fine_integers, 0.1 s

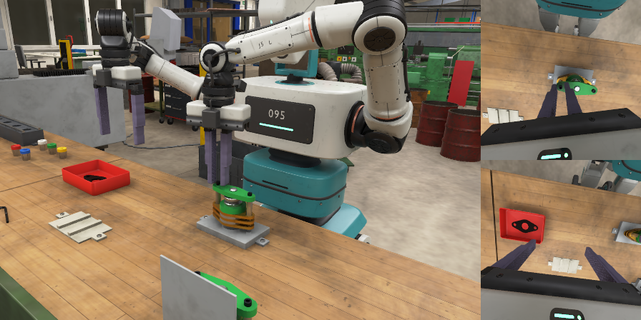R 401 -290 177, 0 0 -100, -1 100 0, 128. L 349 -16 116, 0 1 -100, -27 96 1, 19. Base. Camera 934 496 418, -75 -58 -32, -62 79 2
40080,-28977,17719,95,-31392,-24,12800,34896,-1577,11617,4279,-31119,-86,1942,0,0,0

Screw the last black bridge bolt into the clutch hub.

40099,-28979,17738,92,-31394,-28,12800,34867,-1582,11600,7092,-30645,-67,42,1,-3,0
